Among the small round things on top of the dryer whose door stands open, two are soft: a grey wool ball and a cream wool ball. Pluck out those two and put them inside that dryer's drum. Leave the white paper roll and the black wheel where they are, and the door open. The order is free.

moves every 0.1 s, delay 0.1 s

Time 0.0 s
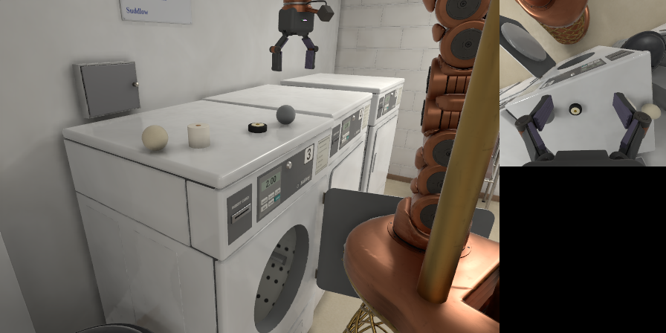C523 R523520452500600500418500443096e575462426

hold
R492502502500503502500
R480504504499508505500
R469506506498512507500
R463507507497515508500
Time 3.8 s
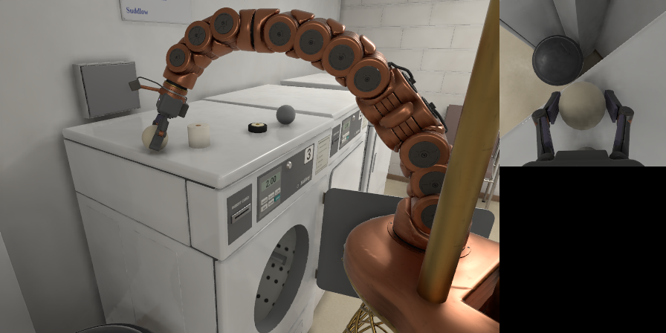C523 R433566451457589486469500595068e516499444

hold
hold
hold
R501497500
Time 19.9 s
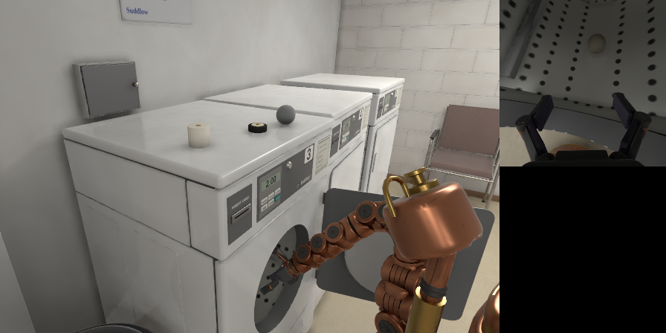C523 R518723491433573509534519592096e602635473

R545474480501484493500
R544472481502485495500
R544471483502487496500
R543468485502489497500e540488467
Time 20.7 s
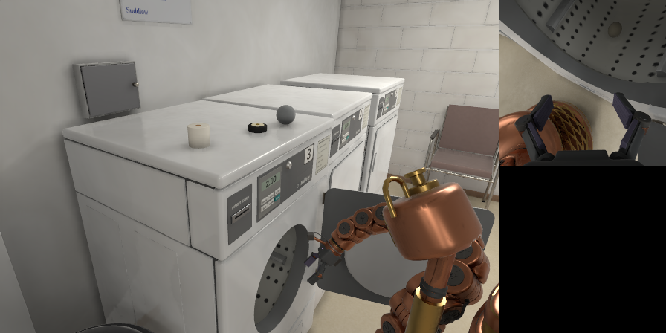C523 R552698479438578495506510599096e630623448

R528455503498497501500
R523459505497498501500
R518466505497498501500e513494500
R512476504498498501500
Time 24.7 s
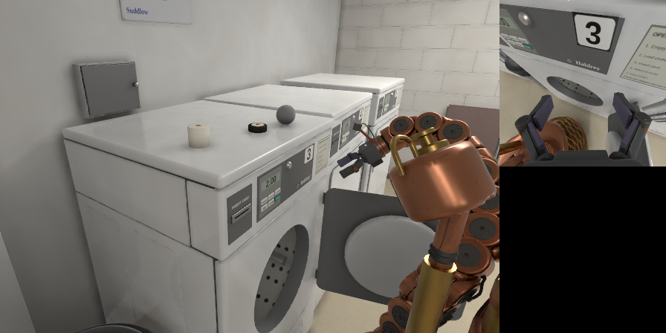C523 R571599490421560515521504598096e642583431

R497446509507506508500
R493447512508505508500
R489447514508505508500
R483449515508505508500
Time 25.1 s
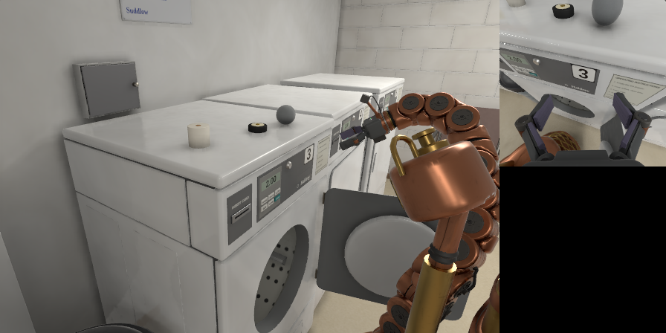C523 R569574495417549528529496595096e636576432

R479452517508505507500
R471458521508504507500
R466465524507503506500
R460477526504502505500
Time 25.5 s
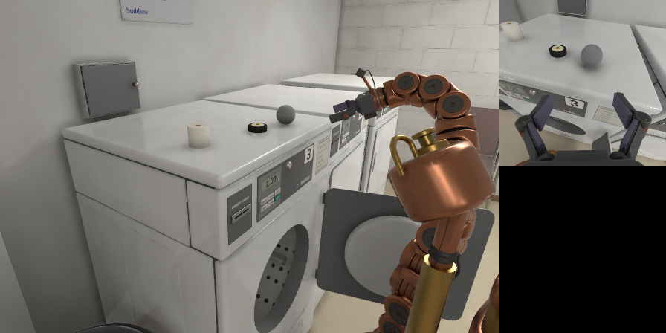C523 R561556501416539536535489593096e627572438

R458487527
R460499525
R467505519500501502500
R482504511
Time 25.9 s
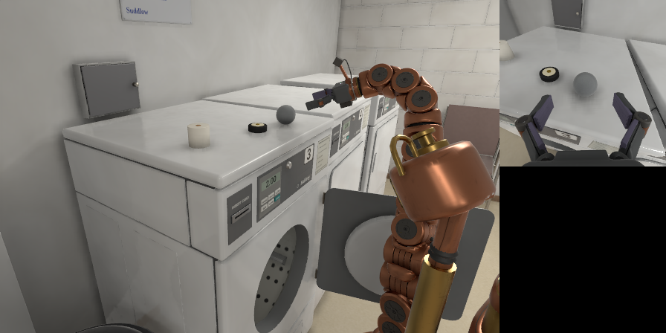C523 R544550511415536539537488592096e611572451

R494501504500500501500
hold
hold
R494509505501499497500
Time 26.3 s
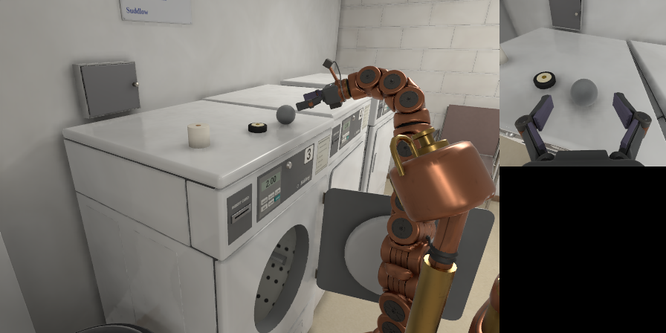C523 R540551514415535539537488592096e608572452

R486517511502498494489
R478520514500497494500
R476518513498498496500
R477517512494500498500
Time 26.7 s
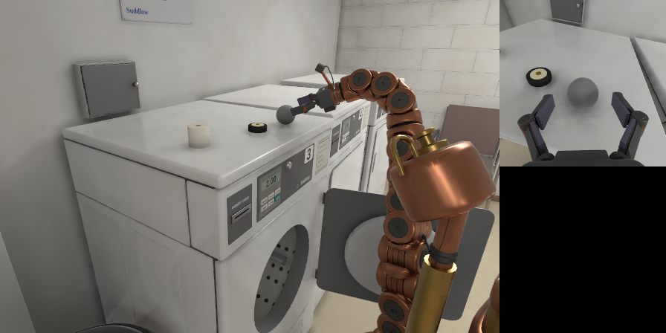C523 R533558519416540536533486593086e601574459

R482514508490501501460
R488512505490501502460
R494508503493501501460
R499503501496500501464
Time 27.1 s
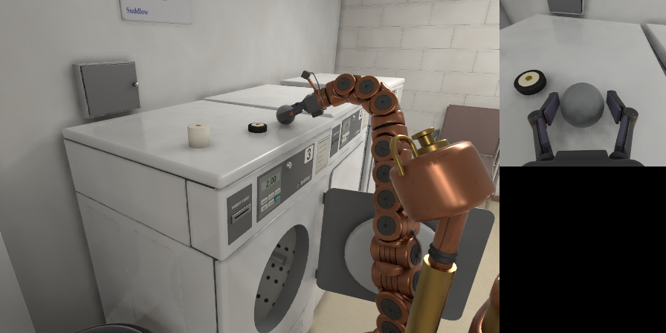C523 R527563522416544532534496594075e598576463

hold
hold
hold
R500500500
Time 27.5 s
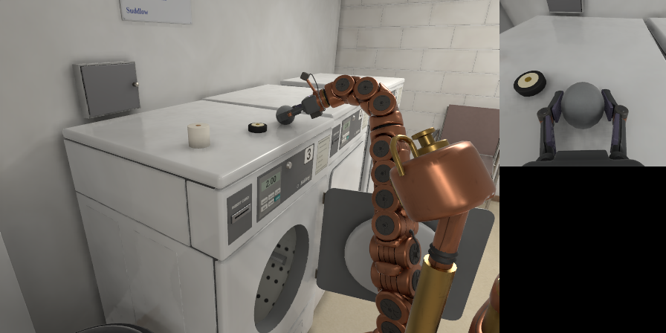C523 R526564522416544531534500594062e597577464

R502498499501500500500
R510489493504499501500
R521480486508498501500
R531476477511496501500
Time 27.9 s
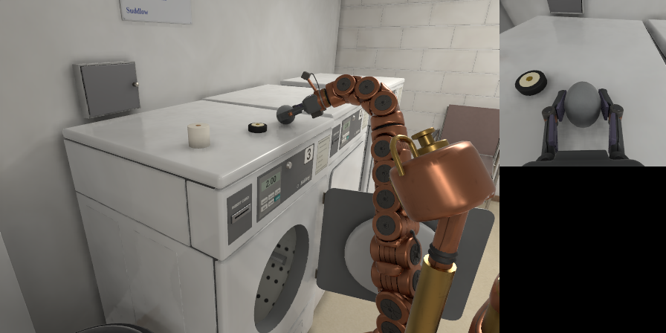C523 R528562521415543531534498594052e599576463

R536477471511495501500
R539481465509495500500
R538490464507494498500
R538501462505493497500
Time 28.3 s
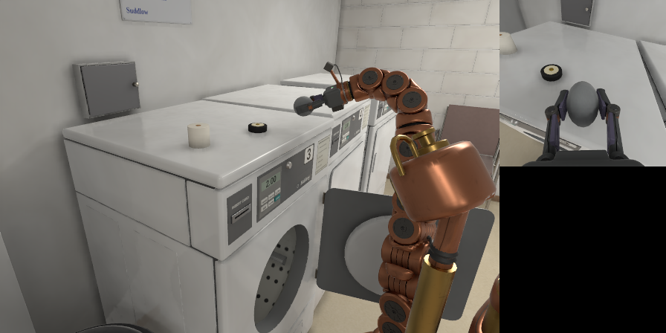C523 R544553507413537532527482595046e616572448

R537512464503492496500
R534524466502492494490
R528535471500492492500
R521544476498491491500
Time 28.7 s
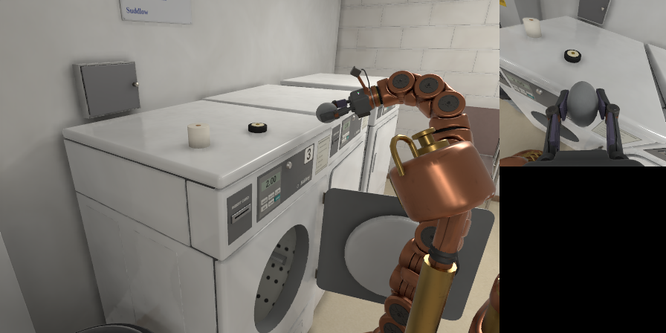C523 R558558493412539526517476596046e629573437

R516548480497491491500
R509551485496492491500
R506553488495492491500
R503555491495492490504
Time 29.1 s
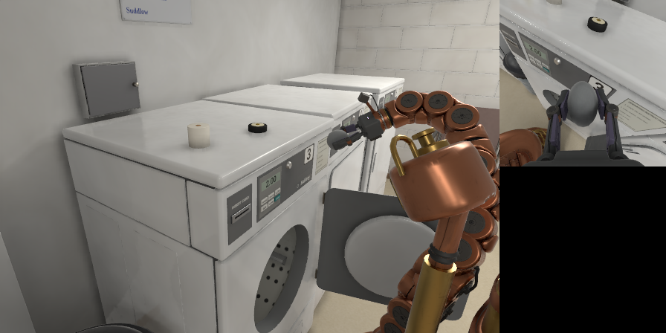C523 R565581484415551512501479598044e640580431

R502554492495493491500e507513506
R500554493495494491500e506514507
R499553493495494492500
R499549495496494492500
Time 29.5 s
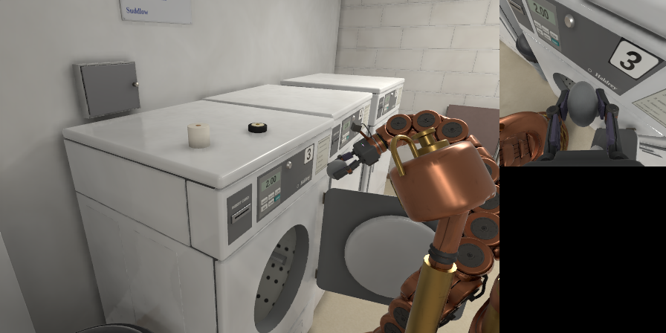C523 R565602481420560501490486599044e643584433

R499545495496494493500
R499535496496496494500
R499526497497497496500
R500513499
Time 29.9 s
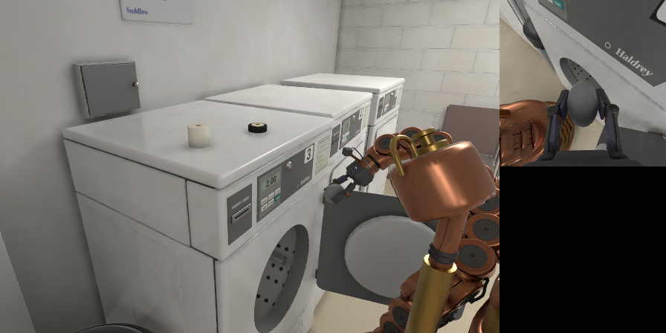C523 R564621478426567490481494598045e643589436

R501504500500500499500
hold
hold
R499500500
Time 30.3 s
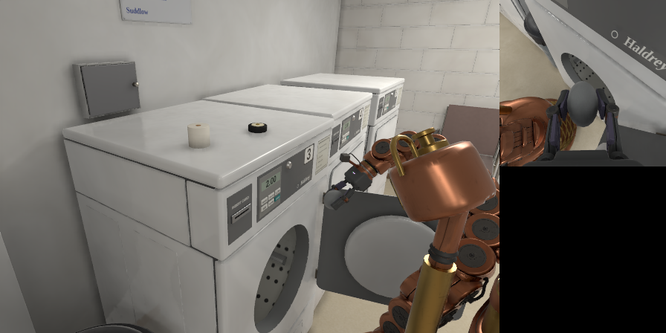C523 R564624478428569489480495598045e642590437

R499504500e501505501
R500512500e501513501
R500520500e501520500
R500525500e501523500
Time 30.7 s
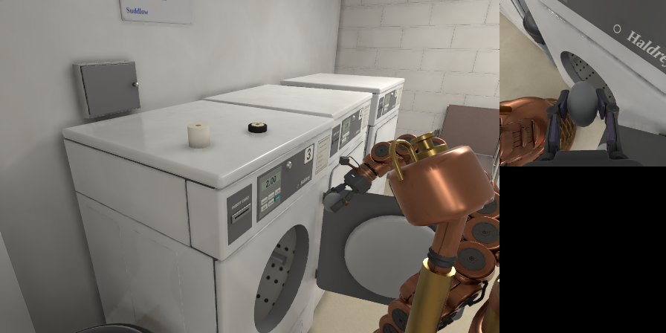C523 R564628478428569489480495598045e643592437

R500524500e501522500
R500521500e500520500
R500519500e499519500
R500519500e499520500
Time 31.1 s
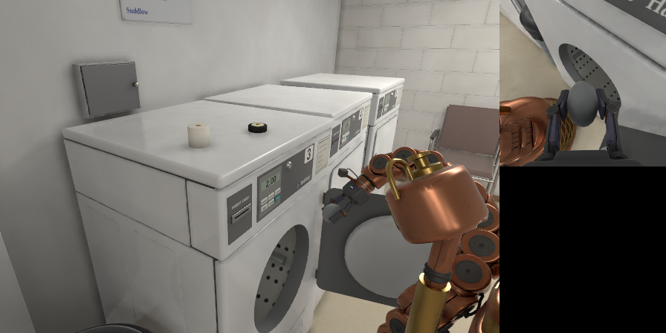C523 R564638478428568489480495598045e643602437

R500516500e499519500
R500508500e499512500
R500502500
hold
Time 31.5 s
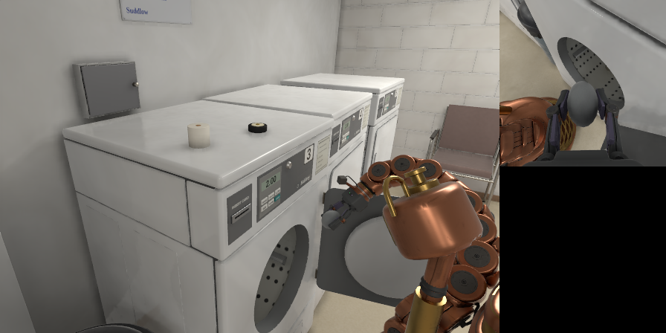C523 R564643478428568489480495598045e643609437

hold
hold
R496516499500499499500
R491532497500498498500
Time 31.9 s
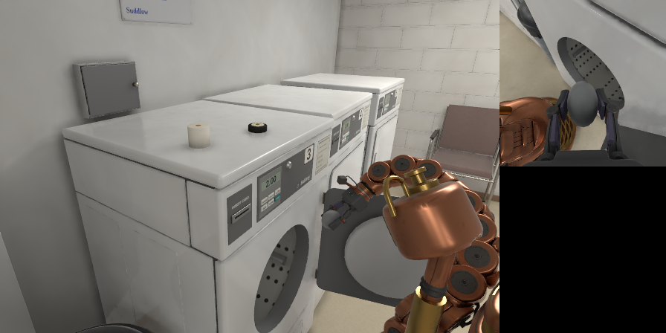C523 R564644478428569489480495598045e643609437

R488544496500497498500
R487549496501498497500
R484552497502498497500
R483552497502498498500
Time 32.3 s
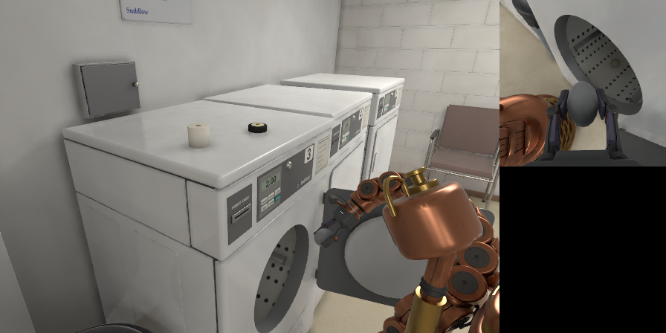C523 R558663477431571487477495597045e641614440

R481551498503499499500e492519513
R479550500503500499500
R476548503503501500500
R474547506503502500500
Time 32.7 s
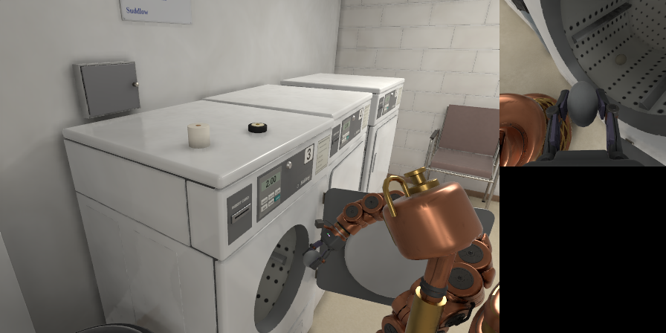C523 R549685477432572488475493596045e637622446

R471545507502503501500
R469542511502505501500
R466540513501506501500
R464537516500508501500
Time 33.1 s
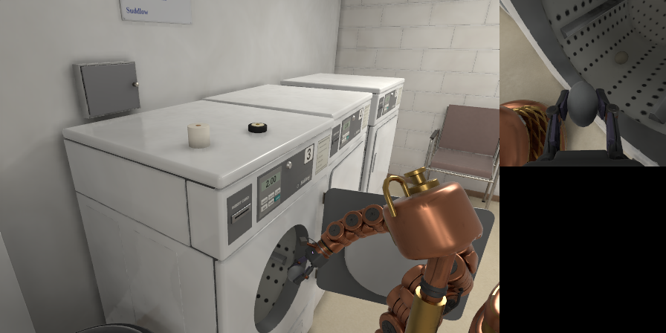C523 R536704480431572492479491597045e627628458

R463536517499509502500
R462535517499511503500
R461534518499512503500
R461534519499513503500
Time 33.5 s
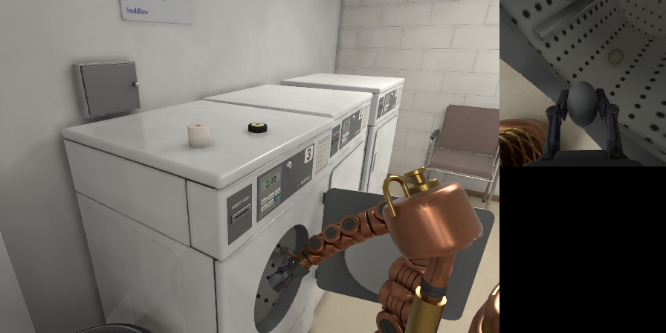C523 R518720489428570500494493600045e609639475

R462535519499514503500
R463534519500514504500
R463535519500515504500
R464535520499516503500
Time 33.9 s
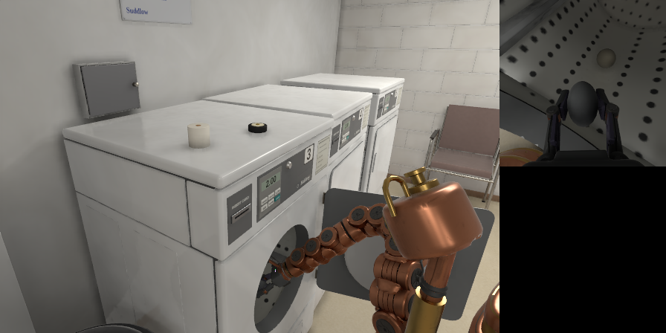C523 R504733496426567511511495599045e596648484

R466538519499516503500e459535514
R468538518499515503500e460538512
R473536516499513502500e467537509
R479532513499512501500
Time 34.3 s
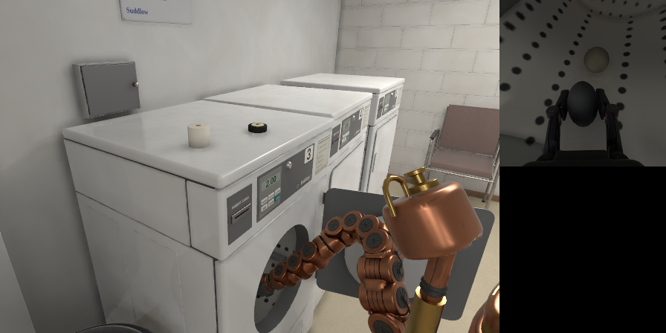C523 R489751505428565526533499594045e576667492

R485525509500509501500
R491519505500506500500
R496510503
R498503500
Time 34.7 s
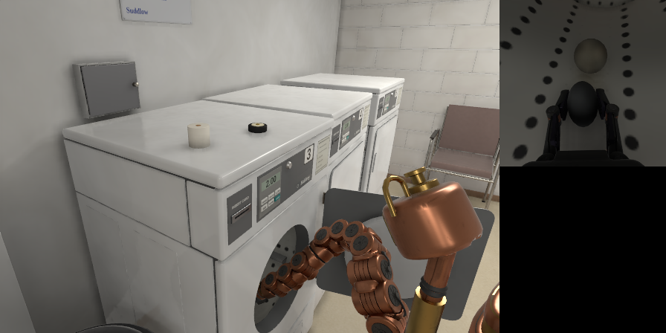C523 R484759508431565532542500591045e571675493

hold
hold
R500500501500500500530
hold
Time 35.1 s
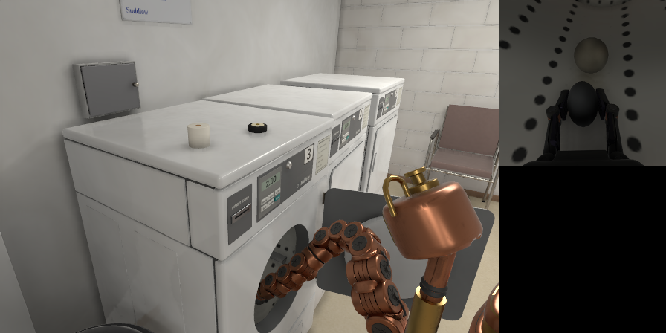C523 R484759508431565532542500591045e570675492

hold
R500499500
hold
hold
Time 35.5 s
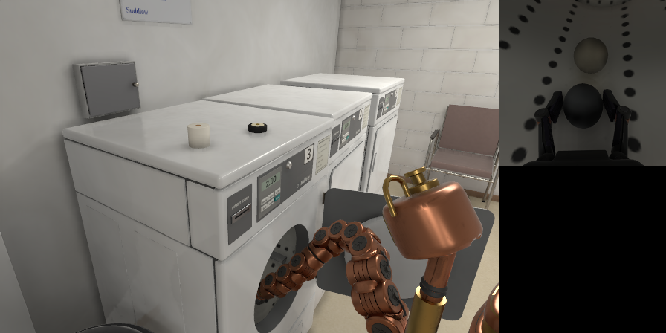C523 R484759508431565532542500591072e570675493

R501498499500500500522
R507487497500499501500
R513475494500497501500
R521466491501494500500
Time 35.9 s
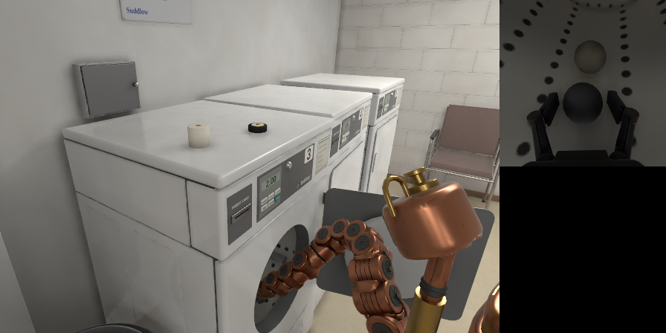C523 R486755507430564532541500591084e572674492

R527463488501491499500
R532462488501489498500
R535466486500487496500
R536468483500486495500
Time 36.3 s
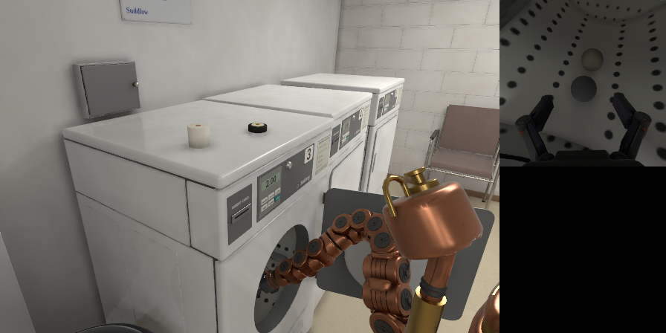C523 R500738501428565522527497596096e589655487

R536471480499486495500
R537472478498486495500
R538474477497485495500
R538474476496486496500
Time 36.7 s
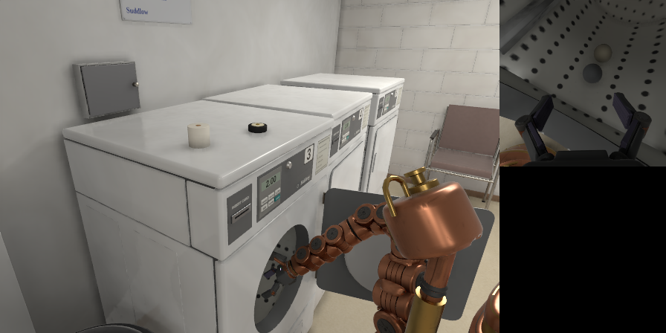C523 R516726492429570507507497600096e603641478

R538474476496486497500e536481479
R538474477496487497500e537485479
R538475477496487498500
R537477477497488499500
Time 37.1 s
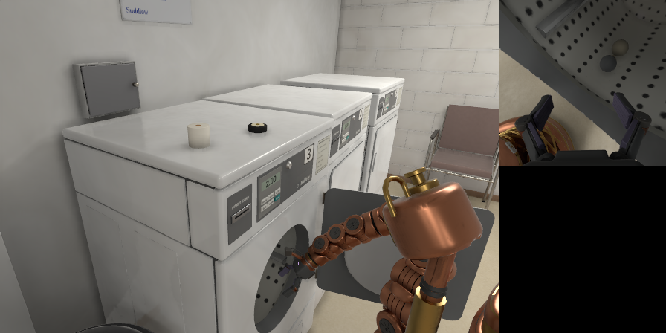C523 R532715482431572492489501599096e619634467

R535480477497489500500
R530482480497491500500
R524486484498493500500
R514493490
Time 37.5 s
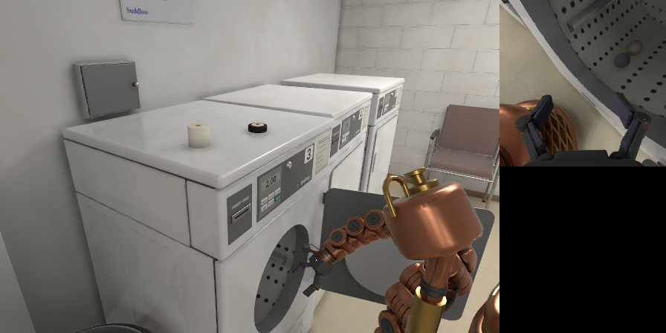C523 R544707473433572482478503597096e631632458

hold
hold
hold
R500500499499499500500
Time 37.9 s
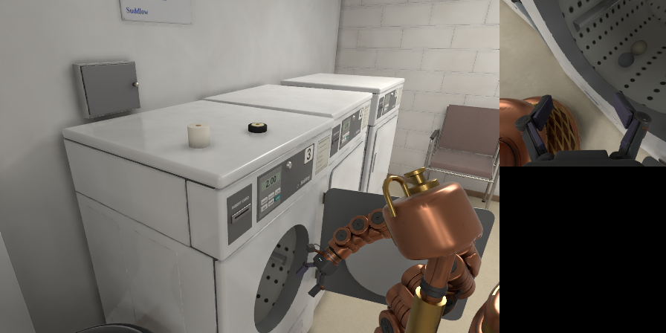C523 R546707472433572481476504597096e632631457

hold
hold
hold
hold
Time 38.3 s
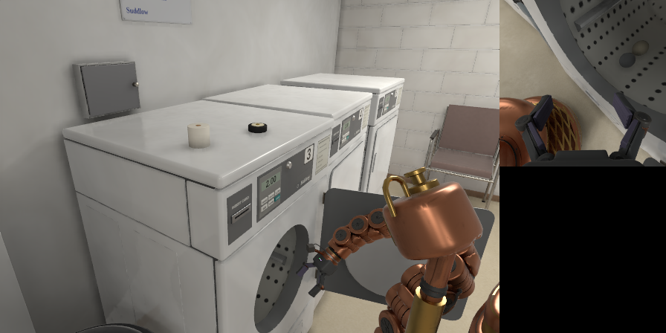C523 R546707472433572480476505597096e632632458

hold
hold
hold
hold
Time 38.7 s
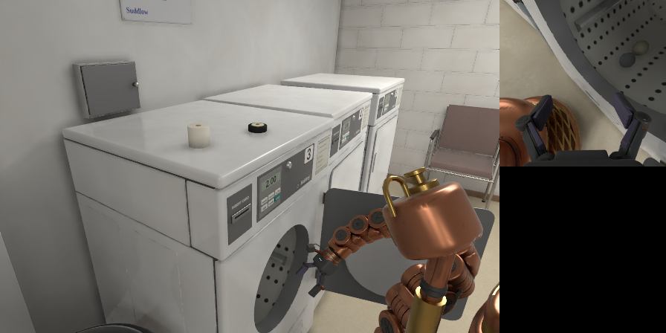C523 R546707472433572480476505597096e632632458

hold
hold
hold
hold
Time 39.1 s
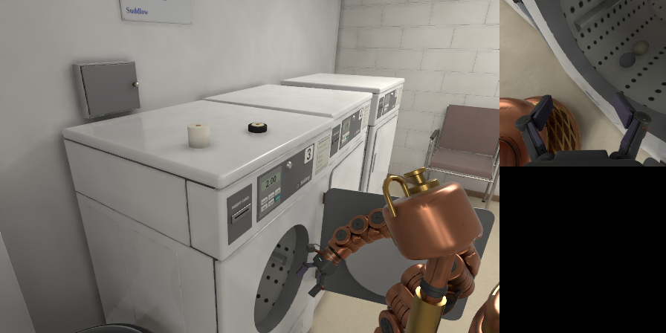C523 R546707472433572480476505597096e632632458

done
